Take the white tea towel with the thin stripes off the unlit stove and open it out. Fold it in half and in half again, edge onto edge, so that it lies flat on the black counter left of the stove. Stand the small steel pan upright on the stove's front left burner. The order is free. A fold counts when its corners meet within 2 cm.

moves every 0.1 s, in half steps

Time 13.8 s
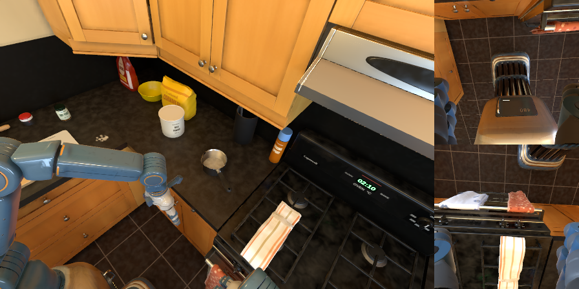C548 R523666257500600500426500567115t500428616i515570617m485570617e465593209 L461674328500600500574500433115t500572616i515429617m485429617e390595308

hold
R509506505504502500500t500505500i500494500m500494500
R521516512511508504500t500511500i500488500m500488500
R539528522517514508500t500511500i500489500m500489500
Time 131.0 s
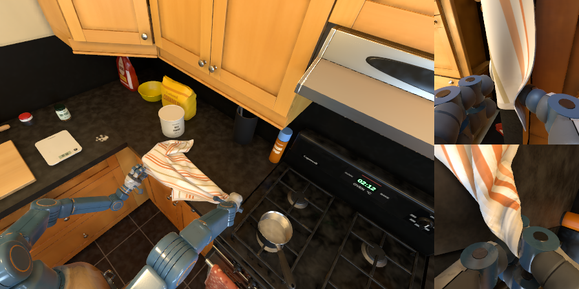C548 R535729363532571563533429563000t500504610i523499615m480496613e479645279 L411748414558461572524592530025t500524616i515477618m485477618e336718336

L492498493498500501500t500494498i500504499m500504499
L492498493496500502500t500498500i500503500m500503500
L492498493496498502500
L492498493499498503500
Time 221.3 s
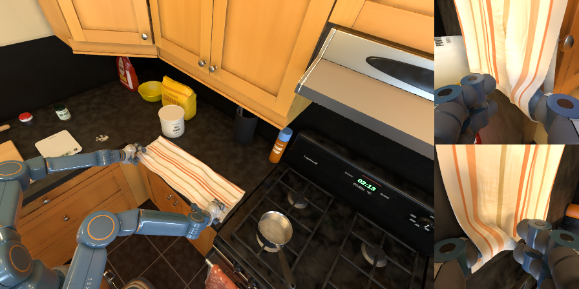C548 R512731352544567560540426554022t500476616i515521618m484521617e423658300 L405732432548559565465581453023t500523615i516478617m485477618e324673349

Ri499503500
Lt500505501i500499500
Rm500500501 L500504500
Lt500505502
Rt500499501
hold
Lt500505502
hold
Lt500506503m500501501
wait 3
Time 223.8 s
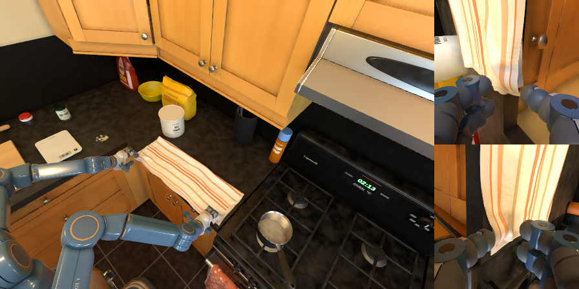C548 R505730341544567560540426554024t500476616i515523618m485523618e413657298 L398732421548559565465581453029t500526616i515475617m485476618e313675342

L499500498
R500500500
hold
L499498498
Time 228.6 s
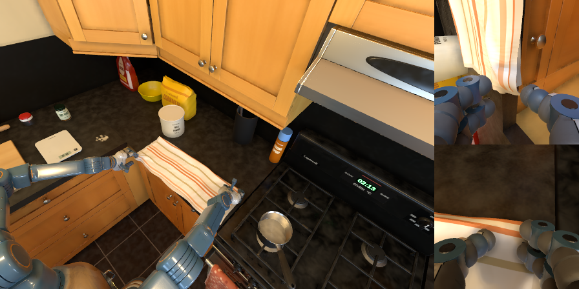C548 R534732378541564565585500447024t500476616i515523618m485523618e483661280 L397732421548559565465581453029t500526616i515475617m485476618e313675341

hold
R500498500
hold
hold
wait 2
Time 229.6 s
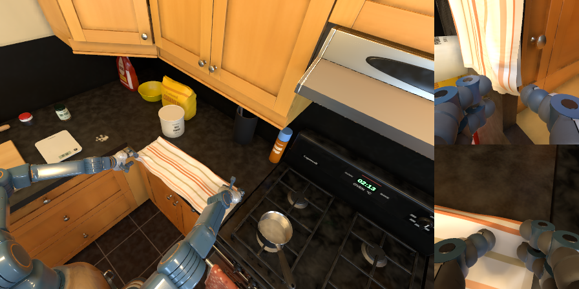C548 R533728376540566563587493452024t500476616i515523618m485523618e484656278 L398732421548559565465581453029t500526616i515475617m485476618e313675341

R485478481482476484500
R488490484482474484500
R488496484480474485500
R487498482482474484500
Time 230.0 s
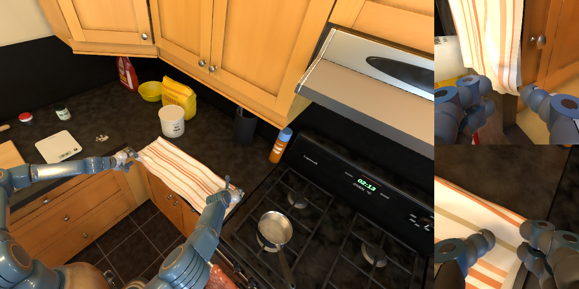C548 R530725372536571560593475474024t500476616i515523618m485523618e487650274 L397732421548559565465581453029t500526616i515475617m485476618e313675341

R487498482482474484500
R485500483482474484500
R486502480482476484500
R487500482483476486500
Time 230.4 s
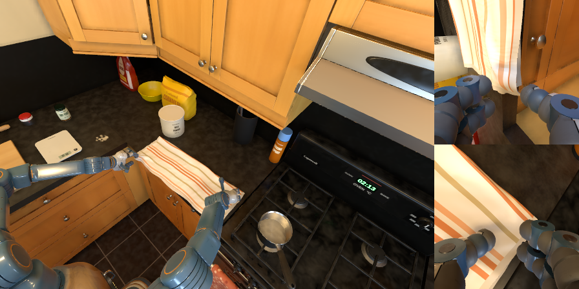C548 R527725368534575557592461497024t500476616i515523618m485523618e488647271 L397732421548559565465581453029t500526616i515475617m485476618e313675341

R485498483483474486500
R485498481482474484500
R486500480482474484500
R485500483482474484500
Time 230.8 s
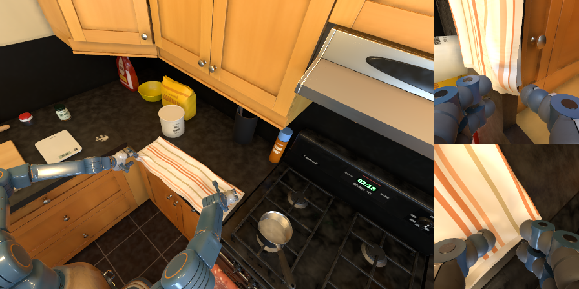C548 R524724364532579553585452521024t500476616i515523618m485523618e490645269 L397732421548559565465581453029t500526616i515475617m485476618e313675341

R487500482482474484500
R487500482482474484500
R486500480480476485500
R485500483483474486500
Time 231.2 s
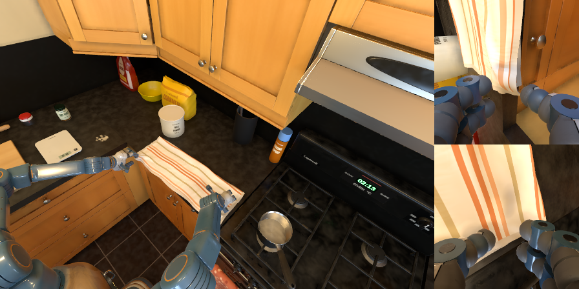C548 R521725360532582547572447544024t500476616i515523618m485523618e490642268 L397732421548559565465581453029t500526616i515475617m485476618e313675341

R486502484483474486500
R491502484482476484500
R491504489485480487500
R493506490489484490500
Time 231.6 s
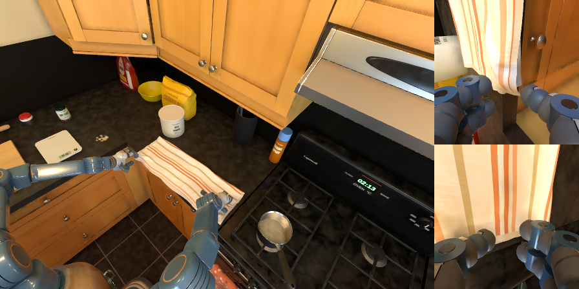C548 R518725357533584543557446563024t500476616i515523618m485523618e489641267 L397732421548559565465581453029t500526616i515475617m485476618e313675341

R493514490493490494500
R494522492
R495528494
R497526497
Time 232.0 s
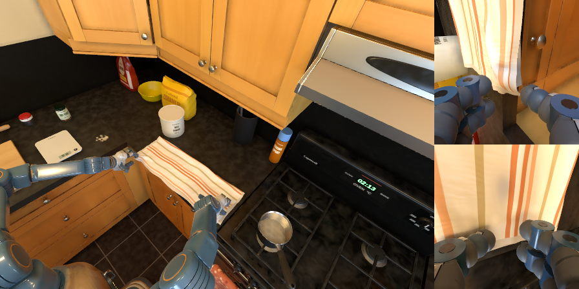C548 R517730355533585542552447567024t500476616i515523618m485523618e489642268 L397732421548559565465581453029t500526616i515475617m485476618e313675341

R500516500
R500504500
Rt500499500
Rt500498500
R499500498
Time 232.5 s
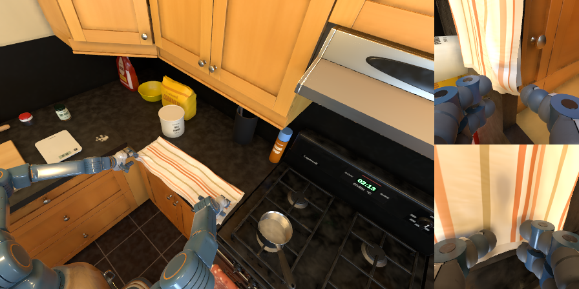C548 R517732355533585542552447567022t500478615i515523618m485523618e489643269 L397732421548559565465581453029t500526616i515475617m485476618e313675341

R493500494
R489500490t500497501
R486500489
R486500489
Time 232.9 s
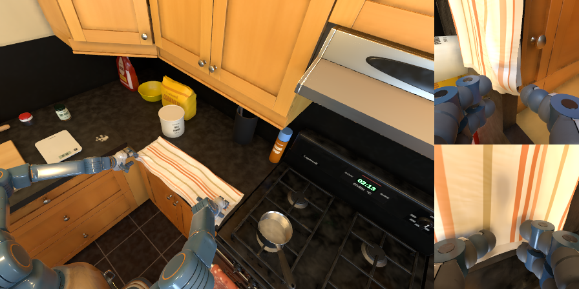C548 R515732353533585542552447567023t500477615i515523618m485523618e489641268 L397732421548559565465581453029t500526616i515475617m485476618e313675341

R486496489t500497501
R489490490
R492478493
R491470491t500500501e490470493
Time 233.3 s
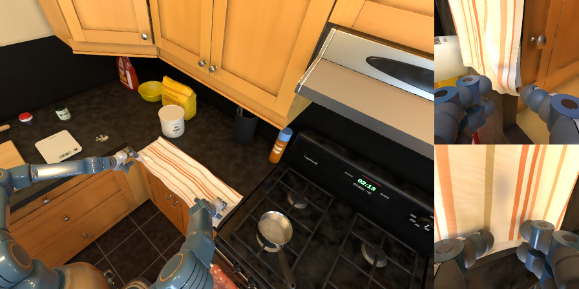C548 R513730351533585542552447567025t500475616i515523618m485523618e488637267 L397732421548559565465581453029t500526616i515475617m485476618e313675341

R479478479505500496500t500501500e483460492
R465492463507500492500
R459498455510500493500
R458500456512500492500
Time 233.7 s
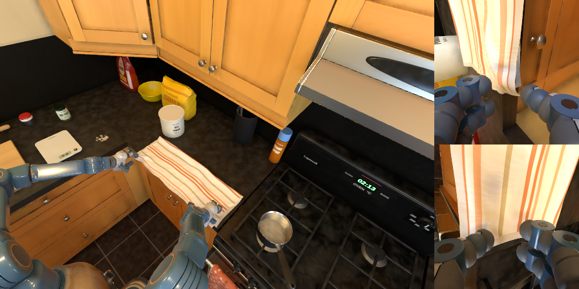C548 R506727344536581546550441564025t500475616i515523618m485523618e485628264 L397732421548559565465581453029t500526616i515475617m485476618e313675341

R464508459510502493500
R471516471506500495500
R484528485503500497500
R493538494502500499500
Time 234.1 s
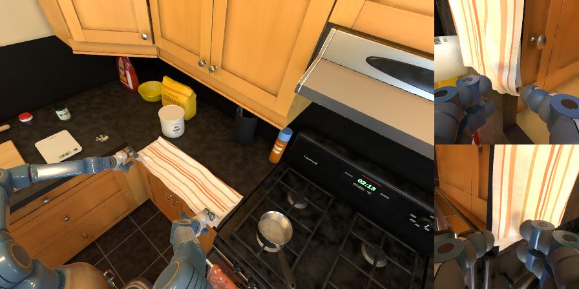C548 R500730338540577550547436560025t500475616i515523618m485523618e488630261 L397732421548559565465581453029t500526616i515475617m485476618e313675341

R498544496
R499538498e516536506
R499522498
hold
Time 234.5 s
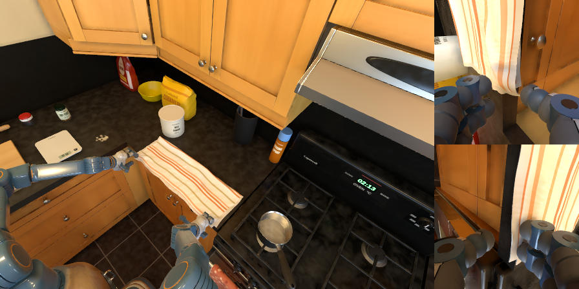C548 R500738337540577550548436560025t500475616i515523618m485523618e491636263 L398732421548559565465581453029t500526616i515475617m485476618e313675341

hold
R501498497506500495500
R503498497515500489500
R503496497521500484500
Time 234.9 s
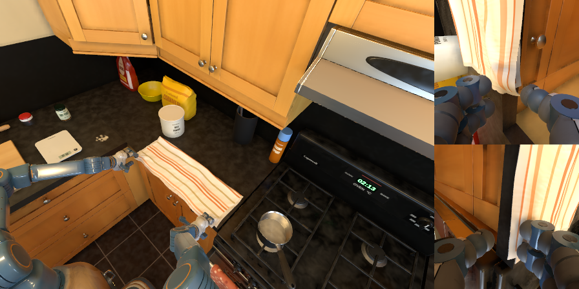C548 R500738337543572554545431557025t500475616i515523618m485523618e493638262 L397732421548559565465581453029t500526616i515475617m485476618e313675341

R503494497524500480500
R507496501521500484500
R510500507515500489500
R514500511511500491500
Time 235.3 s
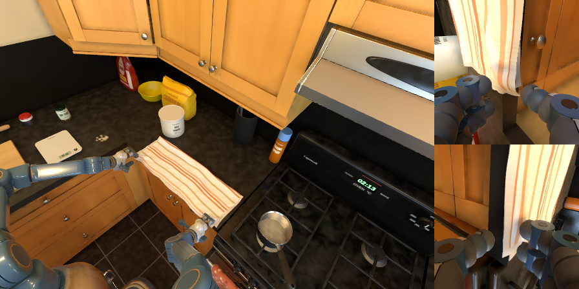C548 R501737337550559563537419546025t500475616i515523618m485523618e496645261 L397732421548559565465581453029t500526616i515475617m485476618e313675341

R517500512508500494500
R513494509505500496500
R507488506
R503484501502500499500
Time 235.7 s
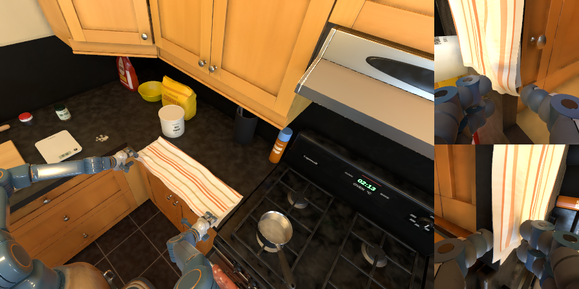C548 R504736340553553566533415542025t500475616i515523618m485523618e496646261 L397732421548559565465581453029t500526616i515475617m485476618e313675341

R500482500
R500482500
R501484502
R501486502
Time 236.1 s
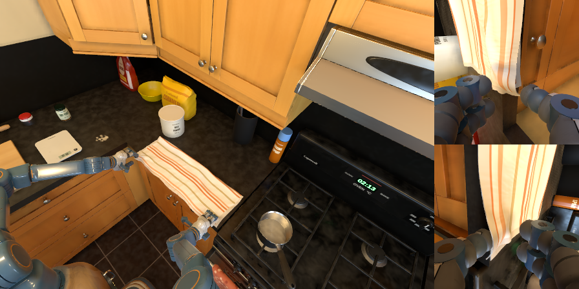C548 R504733340553553567533415541025t500475616i515523618m485523618e496643260 L397732421548559565465581453029t500526616i515475617m485476618e313675341

R503486503
R506486504
R508488507t500502499
R509490509t500504499
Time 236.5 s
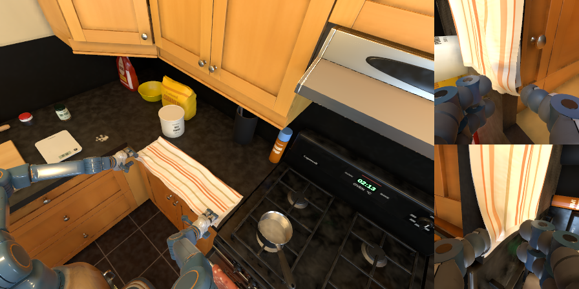C548 R505731340552554566534416542028t500472617i515523618m485523618e495641259 L397732421548559565465581453029t500526616i515475617m485476618e313675341

R512490512t500506498
hold
Rt500509497
R509494511t500511497
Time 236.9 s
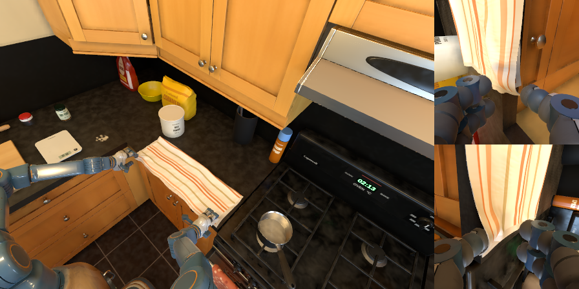C548 R505730340552555566534416543030t500470618i515523618m485523618e495640259 L397732421548559565465581453029t500526616i515475617m485476618e313675341

Rt500512496
R509494509
R503500503t500513495
R496504495t500514494e510514493
R492506493t500505498e507514497
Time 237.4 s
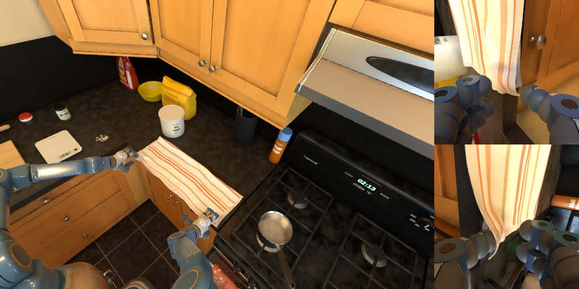C548 R505730340552553566533416542020t500480614i515523618m485523618e496641259 L397732421548559565465581453029t500526616i515475617m485476618e313675341

R495500494t500497502
R497494497t500494503
R500492500
R503494503 L500500500
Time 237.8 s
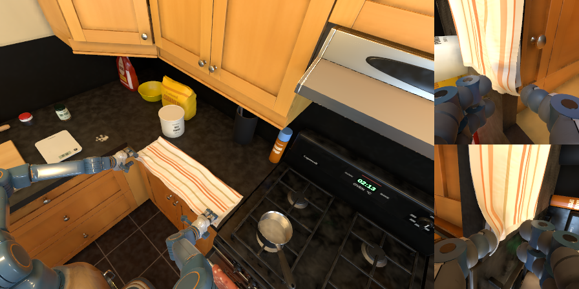C548 R504730340553553567533415541023t500477616i515523618m485523618e496641259 L397732421548559565465581453029t500526616i515475617m485476618e313675341

R507496506
R509498509
R509500511
R511500510
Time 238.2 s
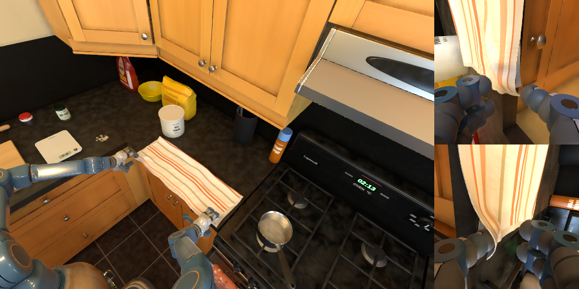C548 R506729342553553567533415541024t500476616i515523618m485523618e496641259 L397732421548559565465581453029t500526616i515475617m485476618e313675341

R510500508
R505500506
hold
hold
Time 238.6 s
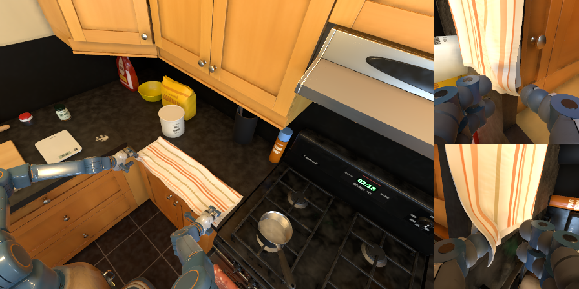C548 R508729343553553567533415541024t500476616i515523618m485523618e495642260 L397732421548559565465581453029t500526616i515475617m485476618e313675341

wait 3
R499500498
hold
hold
Rt500503500i500497500m500496500
Rt500506500i500495500m500494500
R500500500i500494500
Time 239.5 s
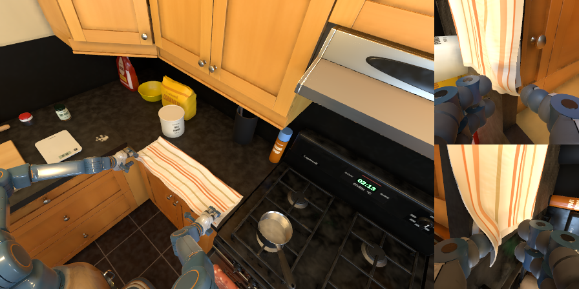C548 R507730343553553567533415541018t500479616i515520618m485520618e495642260 L397732421548559565465581453029t500526616i515475617m485476618e313675341

Rt500506500i500494500m500494500
R500502500t500506500i500494500m500493500
R500502500t500506500i500493502m500492502
Rt500506499i500492502m500492501
